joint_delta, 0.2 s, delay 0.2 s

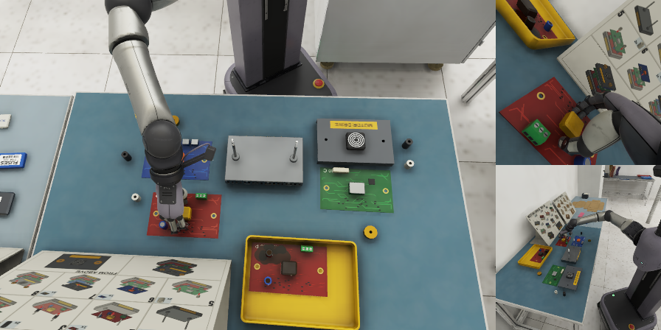R joints 136 92 35 85 -110 -48 34, 464 -541 17, 0 0 -100, 86 -52 0, 40, tips 12 13 104, 20 65 106, 6 65 105, -9 34 55. Torso joints 622. Base. Camera 711 -471 775, -34 13 -93, 47 88 -5

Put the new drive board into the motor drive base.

R500500500500500500500484t500508500i500489500m500491500r500500500 B500500500
